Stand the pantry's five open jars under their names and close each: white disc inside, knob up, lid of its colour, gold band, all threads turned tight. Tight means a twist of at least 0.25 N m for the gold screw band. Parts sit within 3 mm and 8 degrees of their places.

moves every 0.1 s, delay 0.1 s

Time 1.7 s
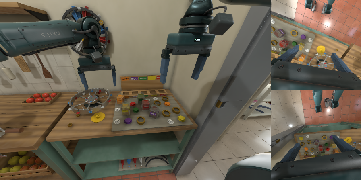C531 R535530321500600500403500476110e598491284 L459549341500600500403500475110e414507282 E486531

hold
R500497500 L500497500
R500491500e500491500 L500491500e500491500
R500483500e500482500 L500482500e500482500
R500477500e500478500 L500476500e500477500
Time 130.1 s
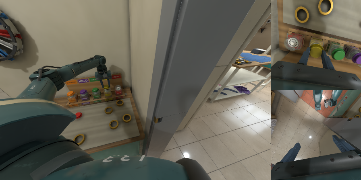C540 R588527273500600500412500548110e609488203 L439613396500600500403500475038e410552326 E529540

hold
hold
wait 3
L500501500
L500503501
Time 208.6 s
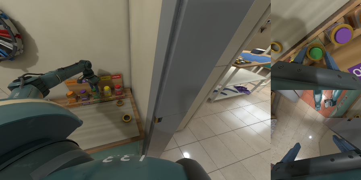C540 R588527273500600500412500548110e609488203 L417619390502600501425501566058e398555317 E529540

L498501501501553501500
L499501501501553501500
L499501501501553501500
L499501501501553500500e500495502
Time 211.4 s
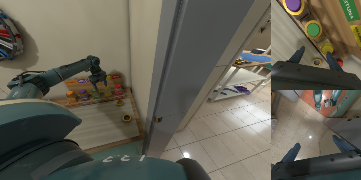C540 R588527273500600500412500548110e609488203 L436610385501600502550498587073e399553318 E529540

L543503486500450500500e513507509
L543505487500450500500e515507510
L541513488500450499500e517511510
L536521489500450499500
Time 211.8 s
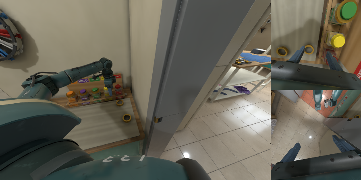C540 R588527273500600500412500548110e609488203 L456612379499600502477498597073e404556322 E529540

L528530491500451499500
L519536494500452500500
L511535496500461500500
L505529498500475499500
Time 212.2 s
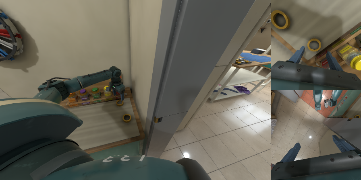C540 R588527273500600500412500548110e609488203 L467625376499600500418499557073e411564324 E529540

L501518499500487499500
L499507500500495500500
hold
hold
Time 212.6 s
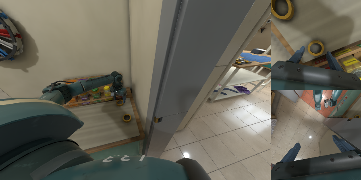C540 R588527273500600500412500548110e609488203 L467632375500600500409500542073e413567324 E529540

hold
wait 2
L500508499
L500516498
L500518499
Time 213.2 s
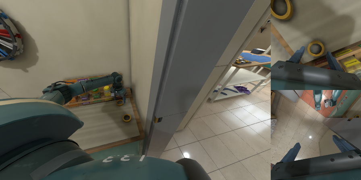C540 R588527273500600500412500548110e609488203 L467634375500600500409500542073e413568324 E529540

L500513500
L500507499
L500502500
hold
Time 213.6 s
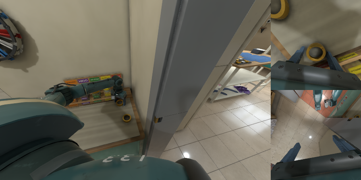C540 R588527273500600500412500548110e609488203 L467639375500600500409500542073e414570323 E529540

hold
L500500500500500500460
L500500500500500500460
L500500500500500500460
L500500500500500500460
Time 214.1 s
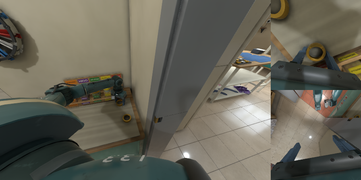C540 R588527273500600500412500548110e609488203 L467639375500600500409500542059e414570323 E529540

L500500500500500500490
L500500500500500500490
L500497500500498500490
L499486501500491500500
L498473502501482500500
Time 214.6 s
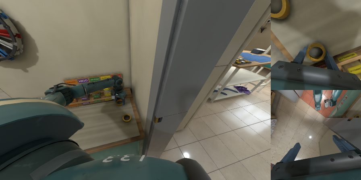C540 R588527273500600500412500548110e609488203 L467638375500600500408500539058e414570323 E529540

L495467504501468500500
L490466507500454500500
L484468512500448500500e494487501
L480472515500448500500
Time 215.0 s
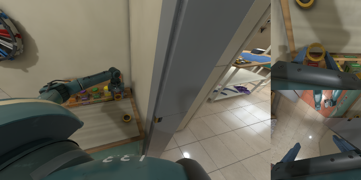C540 R588527273500600500412500548110e609488203 L464624378500600500401500485058e412566323 E529540

L477476518500448500500
L475480519501448500500
L474482521501447500500
L473484521501448500500
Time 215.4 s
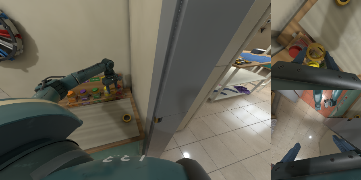C540 R588527273500600500412500548110e609488203 L453613386500600500443500418058e410562324 E529540

L473487521500449501500
L474492520500453501500
L480501515501465500500e502496503
L488508509501480500500
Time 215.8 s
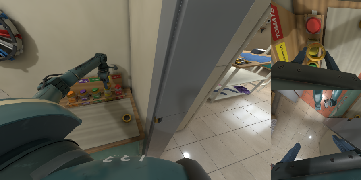C540 R588527273500600500412500548110e609488203 L442609394500600499512499401058e412561325 E529540

L494506504501491500500
hold
L500501500
hold
